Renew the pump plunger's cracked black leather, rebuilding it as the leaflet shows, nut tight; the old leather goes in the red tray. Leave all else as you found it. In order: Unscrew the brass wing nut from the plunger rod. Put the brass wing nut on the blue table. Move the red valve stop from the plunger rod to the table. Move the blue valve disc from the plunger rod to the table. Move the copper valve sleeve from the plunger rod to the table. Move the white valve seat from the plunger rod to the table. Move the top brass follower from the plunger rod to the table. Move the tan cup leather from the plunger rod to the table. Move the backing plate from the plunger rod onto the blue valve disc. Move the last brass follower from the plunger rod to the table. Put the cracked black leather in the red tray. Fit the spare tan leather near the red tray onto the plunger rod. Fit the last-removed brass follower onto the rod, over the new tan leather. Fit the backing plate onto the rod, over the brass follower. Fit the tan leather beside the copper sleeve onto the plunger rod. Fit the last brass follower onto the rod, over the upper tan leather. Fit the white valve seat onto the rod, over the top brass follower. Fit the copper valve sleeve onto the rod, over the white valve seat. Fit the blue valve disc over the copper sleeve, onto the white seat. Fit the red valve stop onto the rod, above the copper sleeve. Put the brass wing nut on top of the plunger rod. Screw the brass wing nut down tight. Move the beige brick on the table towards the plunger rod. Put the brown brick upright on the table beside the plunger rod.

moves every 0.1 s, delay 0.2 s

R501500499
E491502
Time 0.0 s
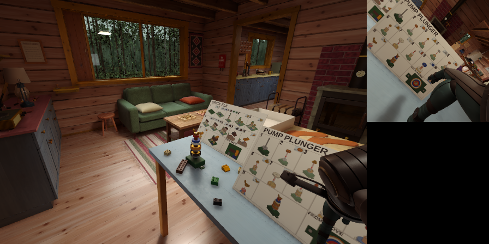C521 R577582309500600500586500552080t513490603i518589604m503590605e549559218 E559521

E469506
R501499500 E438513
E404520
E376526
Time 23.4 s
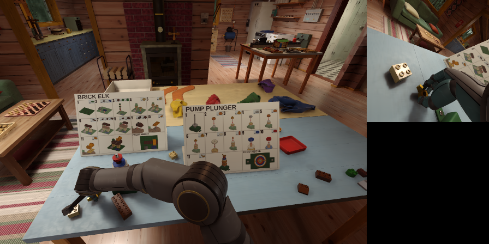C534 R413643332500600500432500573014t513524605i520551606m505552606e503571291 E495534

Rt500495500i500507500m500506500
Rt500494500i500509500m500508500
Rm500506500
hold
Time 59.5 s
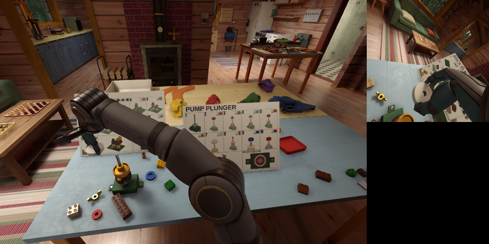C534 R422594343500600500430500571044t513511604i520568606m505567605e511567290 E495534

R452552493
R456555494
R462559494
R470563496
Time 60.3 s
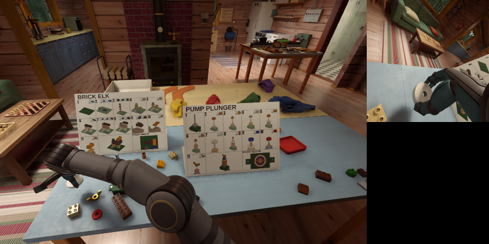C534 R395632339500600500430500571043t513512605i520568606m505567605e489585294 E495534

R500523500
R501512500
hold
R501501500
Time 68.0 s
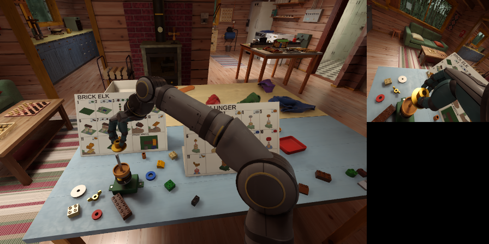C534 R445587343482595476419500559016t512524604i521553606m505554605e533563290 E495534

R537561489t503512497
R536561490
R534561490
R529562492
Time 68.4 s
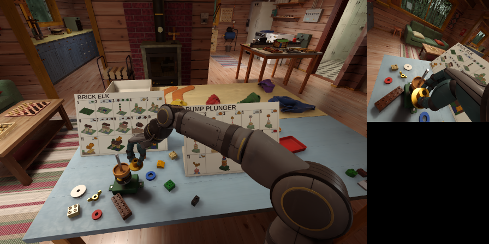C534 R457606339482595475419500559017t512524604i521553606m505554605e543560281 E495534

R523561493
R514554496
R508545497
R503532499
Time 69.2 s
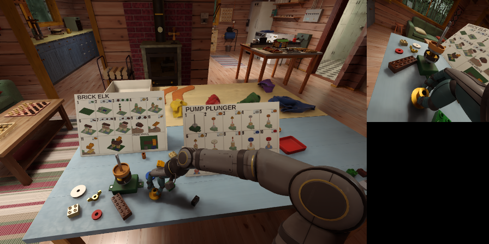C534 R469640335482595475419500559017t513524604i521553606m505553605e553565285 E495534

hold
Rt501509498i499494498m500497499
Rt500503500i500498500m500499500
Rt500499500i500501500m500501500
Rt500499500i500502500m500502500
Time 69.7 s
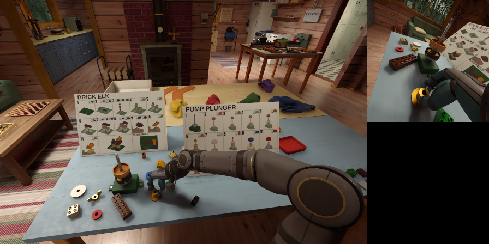C534 R469641335482595475419500559017t513524605i521553606m506553605e553565286 E495534

Rt500498500i500502500m500502500
Rt500498500i500503500m500503500
Rt500495500i500507500m500506500
Rt500494500i499508500m500507500
Ri499506499
hold
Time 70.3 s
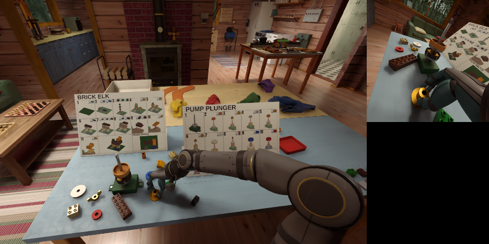C534 R469641335482595475419500559027t513519605i521559606m506559605e553565286 E495534

hold
hold
R500499501t500498500i500501500m500502500
R500490501t500493500i500507500m500507500
R500479501t500487500i500512500m500513500
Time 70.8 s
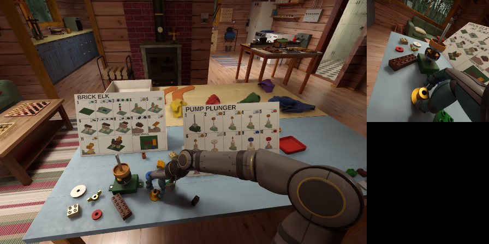C534 R469641335482595475419500559035t513516605i520563605m506563605e553565286 E495534

R498461501t500485500i500515500m500515500
R495447502i500511500
R489438503
R483435505
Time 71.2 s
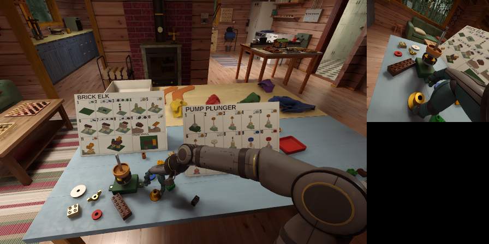C534 R469633336482595475419500559061t513503605i520576605m506576605e553564283 E495534

R476436507
R471439509
R466442511
R461446513
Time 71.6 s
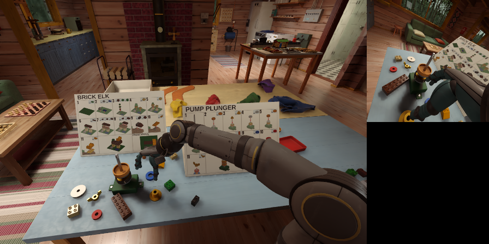C534 R463612338482595475419500559068t513499605i520580605m506580605e548560279 E495534

R455458515
R452476516
R457507513
R467535509
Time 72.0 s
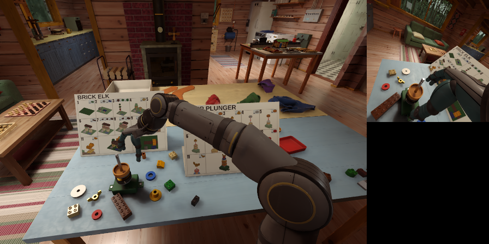C534 R450595342482595475419500559068t513499605i520580605m506580605e538561285 E495534

R480552505
R490554503e502509513
R496544501
R499532500500501501500
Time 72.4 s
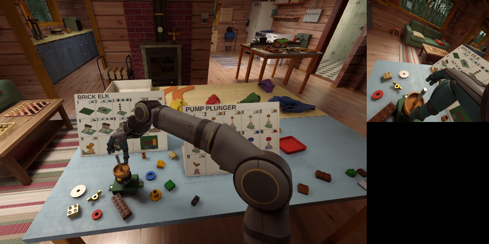C534 R439606345482595475419501559068t513499605i520580605m506580605e531565294 E495534

R500518500
hold
hold
hold
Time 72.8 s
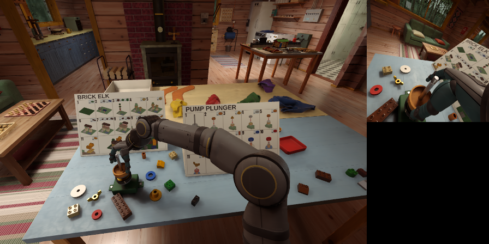C534 R438616345481595475420500559068t513499605i520580605m506580605e532567296 E495534

hold
R501504500
R501509500
R501510500
R501507500
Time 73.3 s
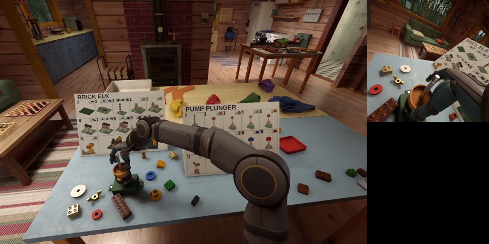C534 R439617345481595475420500559068t513499605i520580605m506580605e532567296 E495534

hold
R501501500
hold
Rt500503500i500495500m500495500
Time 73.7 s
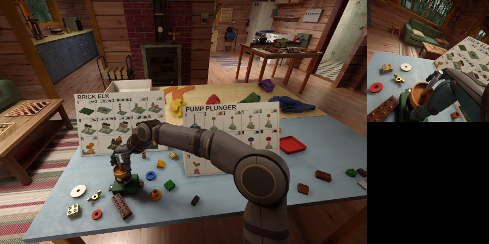C534 R439620345481595475420500559068t513499605i520580605m506580605e533567297 E495534

hold
Rt500503500i500495500m500495500
Rt500503500i500495500m500495500
Rt500503500i500495500m500495500
Ri500495500m500495500
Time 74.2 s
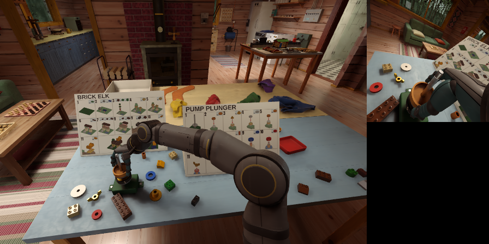C534 R439620345481595475420500559058t513503605i520573605m506573605e533567297 E495534

Rt500503500i500499500m500499500
Rt500503500i500501500
Ri500501500m500501500
Rt500501500i500497500m500497500
Rt500505500i500495500m500495499
Rt500509500i499493500m500493499
R500494500
R501484500t500510499m500493499
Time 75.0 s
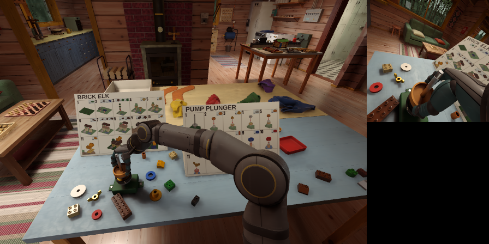C534 R439620345481595475420500559053t513505605i520571605m506572605e533567297 E495534

R501469500i500494499
R501455500
R501445500i500494500
R501440500
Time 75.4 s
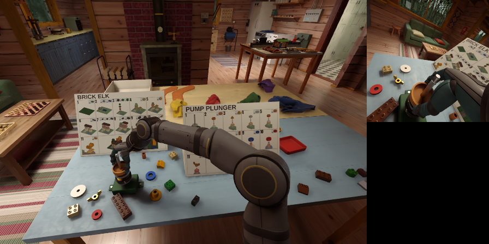C534 R439614345481595475420500560050t513507604i520570605m506570605e532566295 E495534

R502438504
R502436511
R503453523
R504485538
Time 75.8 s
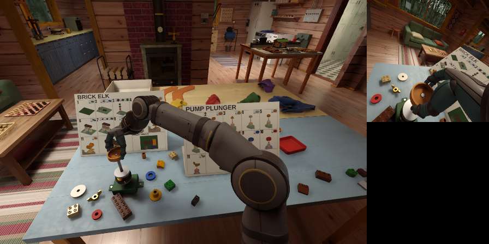C534 R439597345481595475420500559050t513507604i520569606m506569605e530565294 E495534

R505519546
R505544547
R504557540
R503563532
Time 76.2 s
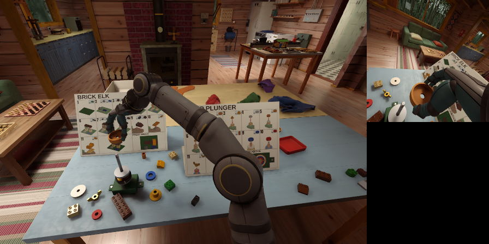C534 R440590357481595475419500559050t513506604i520569606m506569605e522573304 E495534

R502567525t501510500i499496499e510519519
R502569519e512519517
R502569514
R502568509
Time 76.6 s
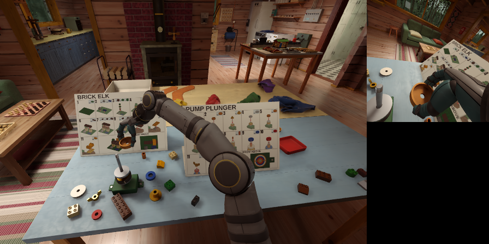C534 R440608367481595475419500559050t513506604i520569605m506569605e523578308 E495534

R501563505
R501554503
R501541501
R501529500
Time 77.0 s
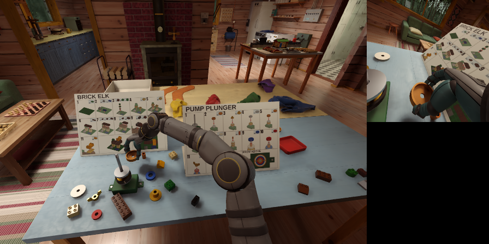C534 R441631371481595475419500559050t513507605i520569605m506569605e527584313 E495534

R501517500
hold
R501503500
hold
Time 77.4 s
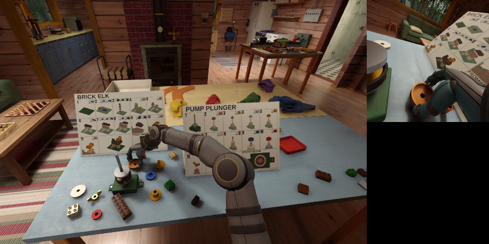C534 R441642371481595475420500559050t513507605i520569605m506569605e528587315 E495534

hold
hold
Rt500507500i500497500m499496500
R500499500t500502500i500499500m500499500
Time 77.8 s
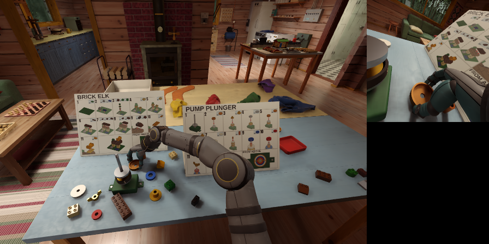C534 R441643371481595475420500559050t513507605i520569605m506569605e528588315 E495534

Rt500499500i500501500m500501500
Rt500499500i500501500
Rt500498500i500502500m500502500
Rt500498500i500503500m500503500
Rt500495500i500507500m500507500
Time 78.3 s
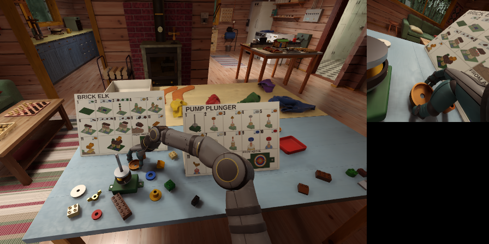C534 R441643371481595475420500559053t513505604i520570605m505570605e528588315 E495534

Rt500493500i500509500m500509500
Rt500496500i500507500m500507500
hold
R501498500t500502500i500499500m500499500
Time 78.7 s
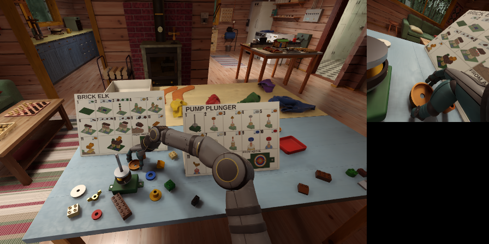C534 R441643371481595475420500559064t513500605i520577605m506577605e527588315 E495534

R501489500t500504501i500496501m500497500
R501477499t500502500i500498500m500498500
R500459494500501500500
R499445487
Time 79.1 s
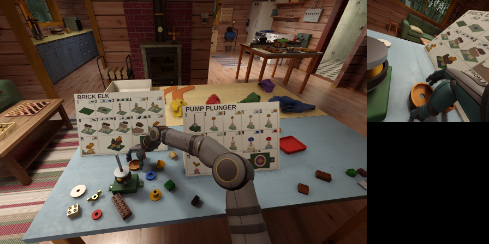C534 R441643371481595475420500559066t513500605i520579605m506579605e528587315 E495534

R499438476500502500500i500501500
R498440466500502500500
R498447455500502500500e511464467
R497458448500502500500e512465464
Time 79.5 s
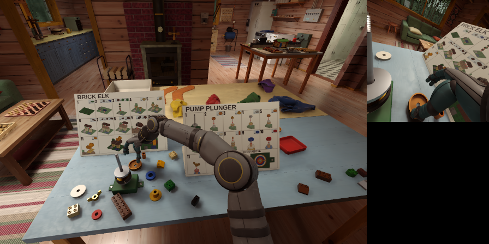C534 R440627368481595475420500560064t513501605i520578605m505578605e527581310 E495534

R497482449500502500500
R497506456
R498521472499501500500
R500523486
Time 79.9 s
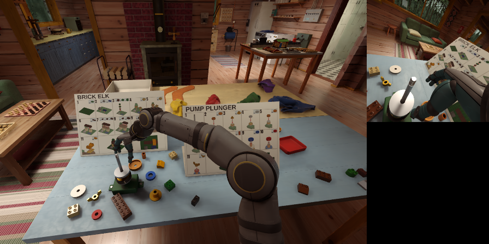C534 R439613350480595477422499563065t513501605i520578605m505578605e532567297 E495534

R501515496
hold
R501502500
hold
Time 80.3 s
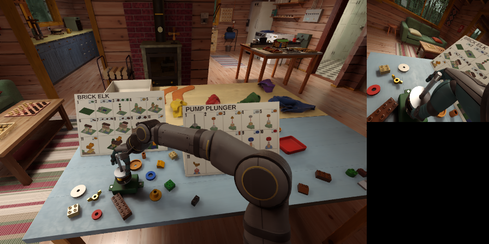C534 R439619345480595476423500563065t513501605i520578605m505578605e533566296 E495534

hold
hold
R500505500
R500509500
R500510500
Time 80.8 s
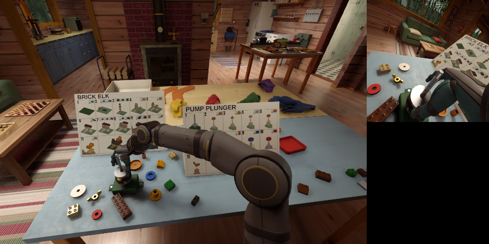C534 R439620345480595476422500563065t513501605i520578605m505578605e533566296 E495534

R501507500
hold
hold
hold
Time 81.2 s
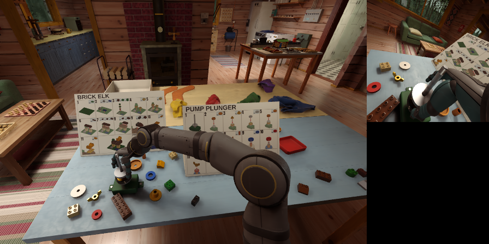C534 R438623345480595476422500563065t513501605i520578605m505578605e533567296 E495534

Rt500503500i500497500m500497500
Rt500505500i500495500m500495500
Ri500495500m500495500
Rt500505500i500495500m500495500
Rt500505500i500495500m500495500
Ri500495500m500495500
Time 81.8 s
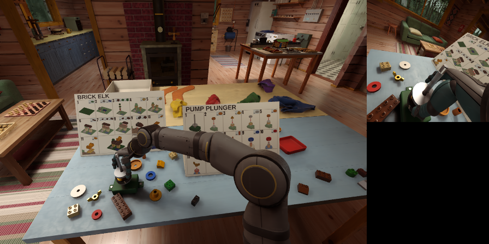C534 R439623345480595476422500563057t513504605i520574605m505574605e533567296 E495534

Rt500504500i500495500m500495500
Rt500499500i500495500m500500499
Rt500504500i500499500m500499500
Rt500509500i500498500m500497500
R501498500t500513499i499496499m500495499
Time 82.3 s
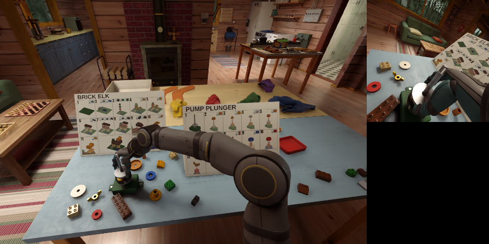C534 R439623345480595476422500563049t513507605i520568605m505569605e533567296 E495534

R501490500i499496500
R500479501i499494500m500493499
R500464501t501511499
R501453500
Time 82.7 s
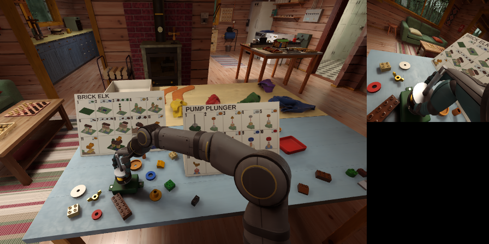C534 R439622345480595476422500563047t513510605i520569605m505569605e533567296 E495534

R501445500
R501442500
R502439501
R505442502
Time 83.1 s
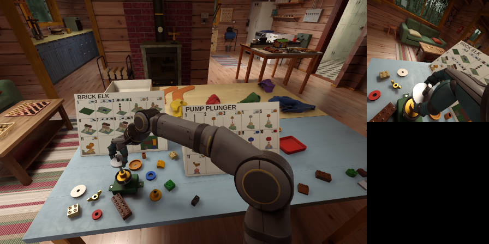C534 R439607345480595476423500563046t513509605i520568606m505569605e532565293 E495534

R517459509500501500500
R529483516
R537512521e521501501
R538534521e526502502
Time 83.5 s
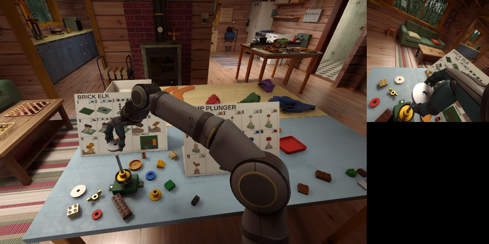C534 R441590346480595476423500564046t513509605i520568606m505569605e529564292 E495534

R535550520
R531557518
R526561514
R521563511
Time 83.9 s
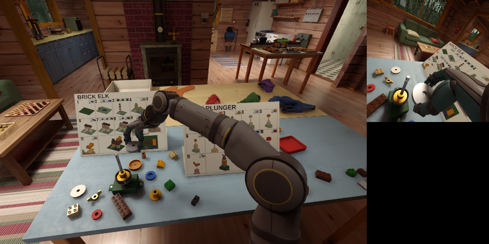C534 R453601353480595476423500564046t513509605i520568606m505569605e537565293 E495534

R515562508
R510557505
R506544503
R503531501
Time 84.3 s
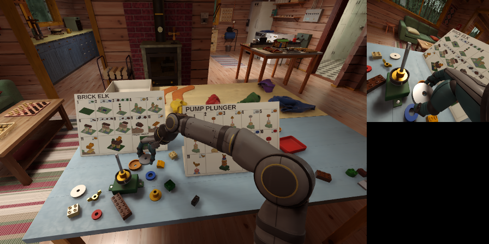C534 R459622357480595476423500564046t513509605i520568606m505569605e543567296 E495534

R501516500
R501507500
hold
hold
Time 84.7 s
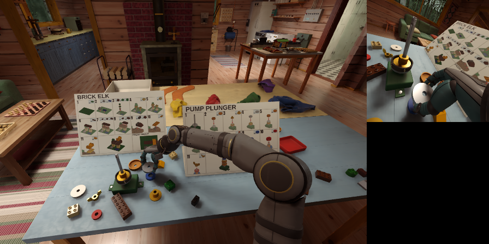C534 R460632357480595476423500564046t513509605i520568606m505569605e544570299 E495534

hold
R501510499
R501521498
R501526498
R501523499
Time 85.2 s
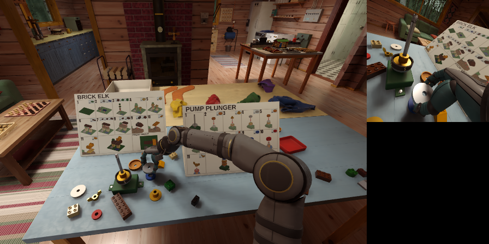C534 R460634357480595476423500564046t513509605i520568606m505569605e544570299 E495534

R501515499
R501509500
R501504500
hold
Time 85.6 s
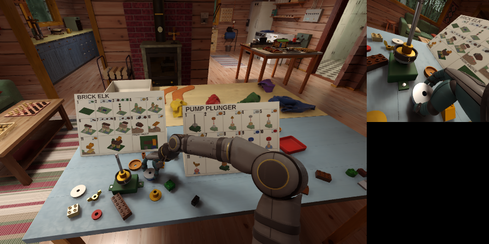C534 R460641357480595476423500564046t513509605i520568606m505569605e545572301 E495534

hold
hold
R500500500t501508499i500496499m500495499
Rt500503500i500499500m500498500
Rt500499500i500501500m500501500
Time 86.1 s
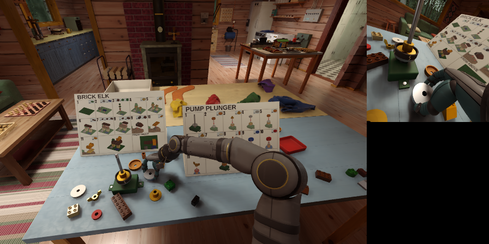C534 R461642357480595476423500564046t513509605i520568606m505569605e545572301 E495534

Rt500499500i500502500m500502500
Rt500498500i500502500m500502500
Rt500498500i500503500m500503500
Rt500495500i500506500m500506500
Rt500494500i500507500m500507500
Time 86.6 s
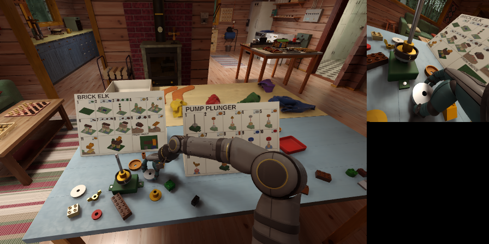C534 R460642357480595476423500564050t513507605i520570605m505571605e545573302 E495534

hold
hold
R501498501
R501489500
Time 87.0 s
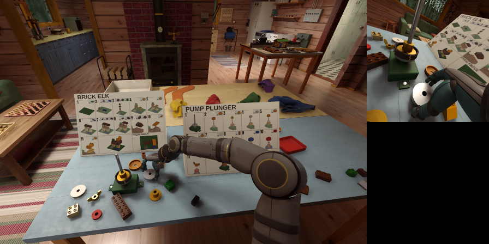C534 R460642357480595476423500564063t513502605i520577606m505577606e545573302 E495534

R501476500500499500500t500503500i500498500m500497500
R500458500t500508500i500493500m500492500
R499443500500497500500t500512500i500489500m500488500e499489487
R498433499500496500500t500511500i500489500m500488500e497489488
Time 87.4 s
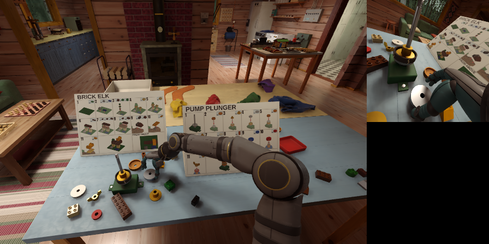C534 R461636357480595476423500563059t513503605i520575606m505575606e545571299 E495534

R497429498500496500500t500501500i499500500m500499500e494491490
R495428497500496500500t500506499i499498499m500497499
R492428495500496500500t500502500i500496500m500498500
R488429493500495500500t500504500i500495500m500496500
